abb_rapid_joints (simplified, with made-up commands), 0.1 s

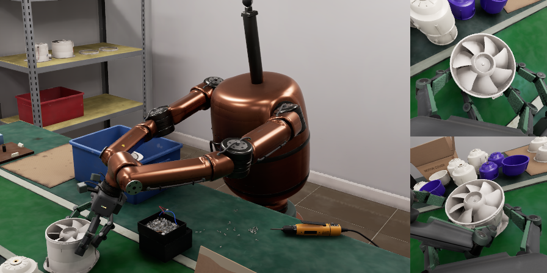R joints 97 3 -57 26 -138 37 34, 929 205 66, 78 28 -56, 34 -94 0, 126. L joints 89 44 -60 35 -90 63 -22, 928 233 68, 43 -22 -88, -47 -88 0, 126. Torso joints 194. Camera 1335 1463 857, -53 -78 -34, -83 56 3
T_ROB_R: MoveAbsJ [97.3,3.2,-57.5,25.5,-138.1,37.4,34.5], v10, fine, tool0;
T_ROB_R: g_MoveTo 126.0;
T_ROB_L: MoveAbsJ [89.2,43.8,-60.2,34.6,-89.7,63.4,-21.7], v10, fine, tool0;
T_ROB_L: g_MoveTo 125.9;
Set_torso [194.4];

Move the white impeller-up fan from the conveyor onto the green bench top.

T_ROB_R: MoveAbsJ [97.8,4.2,-57.6,27.3,-137.9,38.8,35.0], v80, fine, tool0;
T_ROB_R: g_MoveTo 116.6;
T_ROB_L: MoveAbsJ [90.0,44.2,-60.1,35.0,-89.7,64.3,-21.3], v40, fine, tool0;
T_ROB_L: g_MoveTo 116.6;
